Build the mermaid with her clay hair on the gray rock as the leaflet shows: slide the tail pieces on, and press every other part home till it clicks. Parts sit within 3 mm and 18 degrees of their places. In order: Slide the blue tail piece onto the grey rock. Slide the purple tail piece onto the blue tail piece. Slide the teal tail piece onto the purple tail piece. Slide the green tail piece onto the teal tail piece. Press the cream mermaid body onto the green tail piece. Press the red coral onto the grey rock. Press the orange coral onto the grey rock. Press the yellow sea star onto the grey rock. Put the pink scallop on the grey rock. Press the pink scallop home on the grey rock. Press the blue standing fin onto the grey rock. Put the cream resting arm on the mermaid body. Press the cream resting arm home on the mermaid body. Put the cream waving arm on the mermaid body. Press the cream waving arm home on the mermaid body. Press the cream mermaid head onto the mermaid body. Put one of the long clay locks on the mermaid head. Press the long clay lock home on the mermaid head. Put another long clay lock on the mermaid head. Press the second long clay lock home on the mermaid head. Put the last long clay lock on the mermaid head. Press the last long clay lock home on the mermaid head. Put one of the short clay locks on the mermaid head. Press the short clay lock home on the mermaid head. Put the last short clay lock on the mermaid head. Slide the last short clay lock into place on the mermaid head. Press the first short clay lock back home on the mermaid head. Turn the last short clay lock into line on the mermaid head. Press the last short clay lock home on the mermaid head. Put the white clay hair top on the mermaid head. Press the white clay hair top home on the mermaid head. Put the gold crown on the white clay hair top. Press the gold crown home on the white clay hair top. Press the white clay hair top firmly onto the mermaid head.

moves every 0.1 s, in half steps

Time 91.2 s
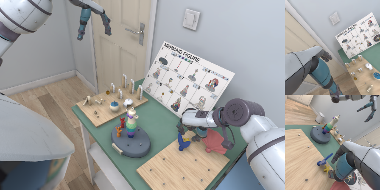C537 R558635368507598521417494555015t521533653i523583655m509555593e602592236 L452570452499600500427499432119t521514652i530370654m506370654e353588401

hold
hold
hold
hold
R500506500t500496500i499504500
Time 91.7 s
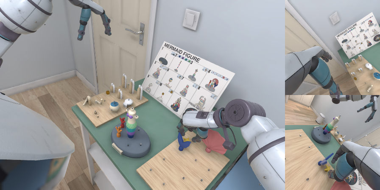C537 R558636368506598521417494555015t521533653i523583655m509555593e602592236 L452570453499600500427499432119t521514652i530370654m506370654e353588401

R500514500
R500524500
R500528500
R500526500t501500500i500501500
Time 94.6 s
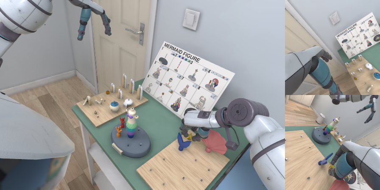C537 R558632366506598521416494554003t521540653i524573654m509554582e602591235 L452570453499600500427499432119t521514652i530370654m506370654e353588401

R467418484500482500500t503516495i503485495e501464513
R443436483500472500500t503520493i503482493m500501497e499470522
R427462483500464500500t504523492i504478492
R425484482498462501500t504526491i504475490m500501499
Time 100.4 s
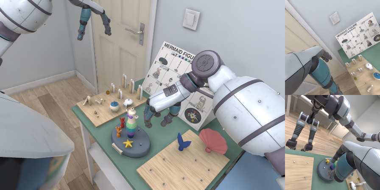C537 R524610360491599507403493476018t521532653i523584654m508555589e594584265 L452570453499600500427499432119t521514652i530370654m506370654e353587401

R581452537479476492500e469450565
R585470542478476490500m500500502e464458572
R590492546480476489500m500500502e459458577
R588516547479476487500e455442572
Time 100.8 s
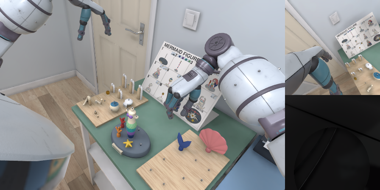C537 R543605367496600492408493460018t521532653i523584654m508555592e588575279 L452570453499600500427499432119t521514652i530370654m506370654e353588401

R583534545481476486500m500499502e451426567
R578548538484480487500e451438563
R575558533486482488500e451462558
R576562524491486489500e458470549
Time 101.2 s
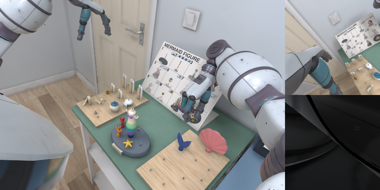C537 R559615374503598481414493449017t521532653i523584654m508554593e578565292 L452570453499600500427499432119t521514652i530370654m506370654e353588401

R575560511493490490500e469474529
R564550492497494493500e491488508
R547540478e512504486
R531526476e519504474
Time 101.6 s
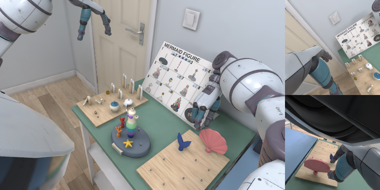C537 R571625372507597479416494446017t521532653i523584654m508554593e576563294 L452570453499600500427499432119t521514652i530370654m506370654e353587401

R515518480
R504508489
R501502497
R500500500
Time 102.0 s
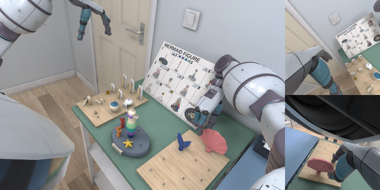C537 R572627370508597479416495446017t521532653i523584654m508554593e578563292 L452570453499600500427499432119t521514652i530370654m506370654e353588401

hold
hold
R502508499t501501500
R502514499t501504500i500497500
R500518500
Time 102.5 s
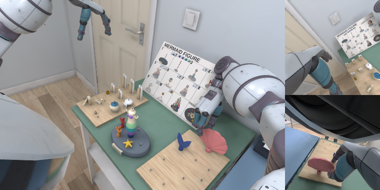C537 R573628370508597479416495446015t521534653i523583654m508554593e578564292 L452570453499600500427499432119t521514652i530370654m506370654e353588401

R500516500t500504500
R500512500t500501500m500500499
Rt501512497i502488497m500500497
Rt500500501i500499500m500501500
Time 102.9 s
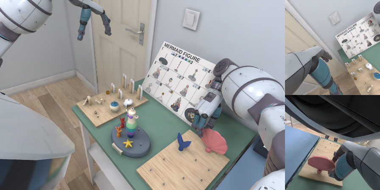C537 R573630370508597479416495446004t522541652i524576653m508554592e578566292 L452570453499600500427499432119t521514652i530370654m506370654e353588401

Rt500507499i500494499m500500499
Rt499495502i499506502m500500502
Rt500500501i500500501m500500501
Rt500502501i500500501
Rt500505500i500497500
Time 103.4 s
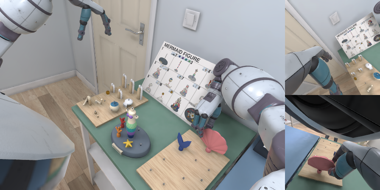C537 R573630370508597479416495446005t522541654i524577655m508554593e578566292 L452570453499600500427499432119t521514652i530370654m506370654e353588401

Rt500506499i500496500
Rt499505500i500496500
Rt500504500i501496500
Rt500503500i501496500
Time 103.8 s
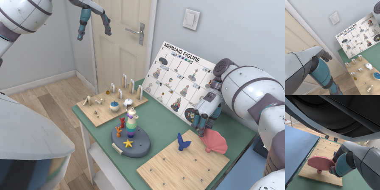C537 R573630370508597479416495446000t521546653i524573655m508554593e578566292 L452570453499600500427499432119t521514652i530370654m506370654e353588401

Rt500504500i500496500
Rt500503499i500497499
Rt501512496i501489496m500500497
Rt502520492i503481492m500499496
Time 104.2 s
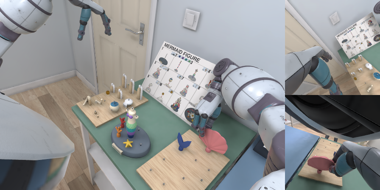C537 R573630370508597479416495446000t521548653i524571654m508555592e578566292 L452570453499600500427499432119t521514652i530370654m506370654e353588401

R500498500t503522491i504479491
R498488501i504479491m500500496
R494476502t503521492m500500496e496482502
R478468514m500500496e487478510
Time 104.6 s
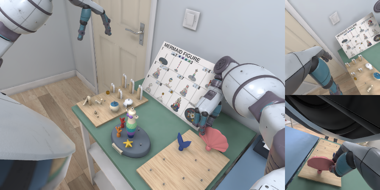C537 R572627370508597479416495446000t521549653i525570654m509554587e578564292 L452570453499600500427499432119t521514652i530370654m506370654e353588401

R459466526m500500496e477480523
R439464540e468486536
R426464545m500500496e462488538
R412468544500498500500e458484540
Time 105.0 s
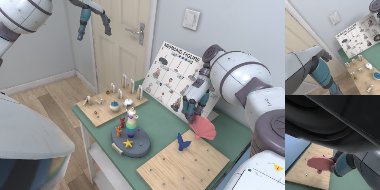C537 R559620379508597479416495446000t521549653i525570654m509554582e572561298 L452570453499600500427499432119t521514652i530370654m506370654e353588401

R406472539500496500500m500500497e458486540
R401480532500496500500m500501498e462490534
R400486526500496500500e464490533
R398494520500496500500m500502498e472508525
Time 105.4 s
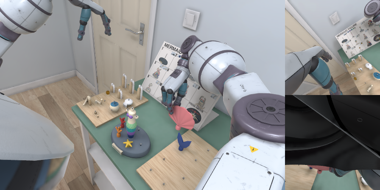C537 R538616385509597479418495443000t521549653i525570654m509555580e564558306 L452570453499600500427499432119t521514652i530370654m506370654e353588401

R395496515501494502500e477522523
R396504510e477520523
R397508508501496502500e473506523
R400512506e474518524
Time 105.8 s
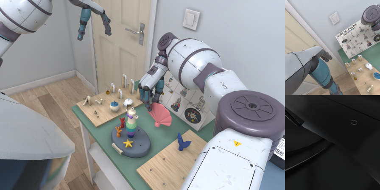C537 R516617387510597480420496440000t521549653i525570654m509556578e558561311 L452570453499600500427499432119t521514652i530370654m506370654e353588401

R407516501500498500500e479536522
R423518498
R442516497
R463510496
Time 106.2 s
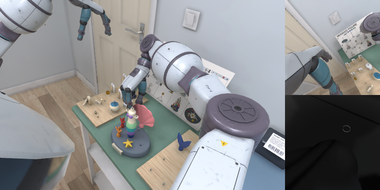C537 R501620387510597480420496440000t521549653i525570654m509556578e554566315 L452570453499600500427499432119t521514652i530370654m506370654e353588401

R479506496
R490502498
hold
hold
hold
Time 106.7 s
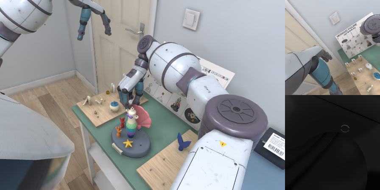C537 R499620387510597480420495440000t521549653i525570654m509556578e554567316 L452570453499600500427499432119t521514652i530370654m506370654e353588401

hold
R501502502500504500500
R504506500500508500500
R507510501500512500500
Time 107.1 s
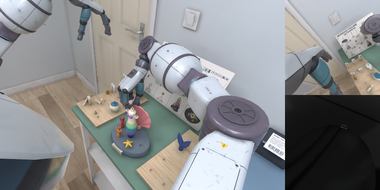C537 R500621387509597479418495443000t521549653i525570654m509556578e554567315 L452570453499600500427499432119t521514652i530370654m506370654e353588401

R507510501
R503508501501504502500t504521492
R500508500e501498502
R500510500500500500500
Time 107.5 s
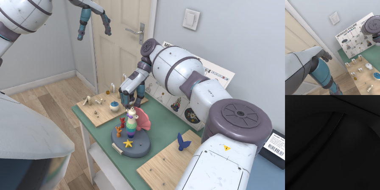C537 R500623387508598479416495445000t522549653i525570654m509556578e556569314 L452570453499600500427499432119t521514652i530370654m506370654e353588401

R500508500
R500510500
R500508500
R500510500
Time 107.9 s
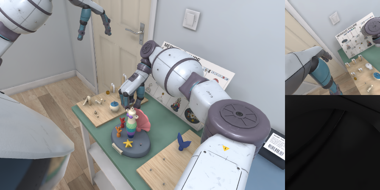C537 R500625387508598479417495445000t522549653i525570654m509556578e555569314 L452570453499600500427499432119t521514652i530370654m506370654e353587400

hold
hold
R500500500
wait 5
R502500499t503513496i502488496
R502498499t500502499i500498499
Rt500499500i500501500
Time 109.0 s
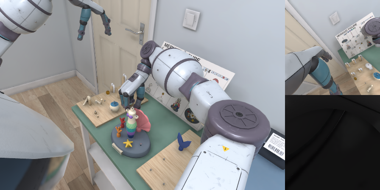C537 R500625387508598479417495445000t522548653i525571654m509556578e556570314 L452570453499600500427499432119t521514652i530370654m506370654e353587400

R500498500
R500498500t500499500i500500499
R500494500i500501500
R500488500t500496500i499504500
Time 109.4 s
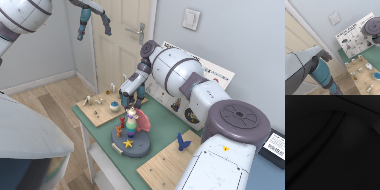C537 R500624387508598479417495445000t521546653i525573654m509556578e556569314 L452570453499600500427499432119t521514652i530370654m506370654e353587400

R500476500t501492500i499506501m500500502
R504458498503506501500t500493500m500498509
R507444497505514502500i499502500m500499506e522466480
R519442488510532502500m500499509
